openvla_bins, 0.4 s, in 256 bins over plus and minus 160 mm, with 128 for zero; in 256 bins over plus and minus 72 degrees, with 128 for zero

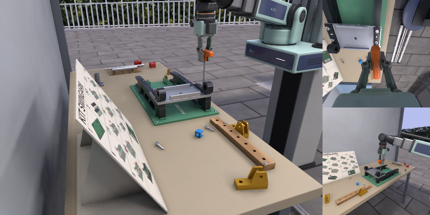R 164 -192 918, 3 91 41, 91 -19 36, 16. Base. Camera 1237, -3 -90 -43

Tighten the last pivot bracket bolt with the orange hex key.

127 129 126 126 53 93 0 128 128 128
